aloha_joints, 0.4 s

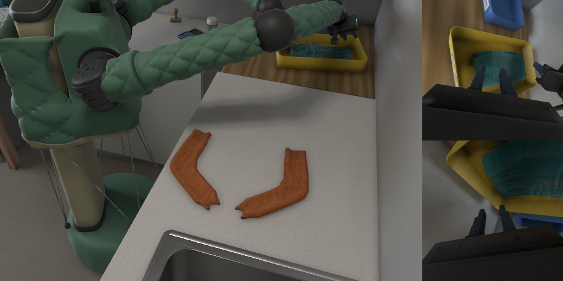R joints 113 9 -119 71 -90 34 4, 1041 151 114, 63 36 -68, -76 48 -45, 30. L joints 101 43 -94 115 52 -99 136, 816 199 114, 63 37 -68, 76 -48 44, 30. Torso joints 538. Base. Camera 313 -1257 840, 9 74 -66, 99 -10 2
[1.769, 0.748, -1.635, 2.015, 0.912, -1.730, 2.372, 0.28, 1.973, 0.161, -2.073, 1.248, -1.573, 0.600, 0.068, 0.27, 0.538, 0.000, 0.000, 0.000]

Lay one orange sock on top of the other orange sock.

[1.775, 0.741, -1.634, 2.022, 0.914, -1.743, 2.379, 0.28, 1.984, 0.174, -2.076, 1.270, -1.582, 0.594, 0.083, 0.27, 0.538, -0.036, -0.036, -0.034]
